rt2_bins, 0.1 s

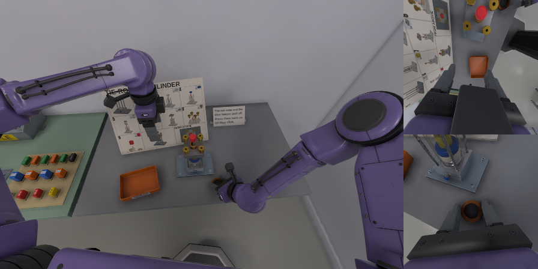R 410 -28 20, 51 45 -73, 66 -75 0, 48. L 466 194 269, 0 0 -100, -98 -19 0, 70. Base. Head 6 51. Camera 125 8 685, 62 6 -78, 10 -99 0

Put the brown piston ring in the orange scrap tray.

0 128 133 137 128 128 128 151 128 128 128 128 128 128 65 128 128 128 128 128
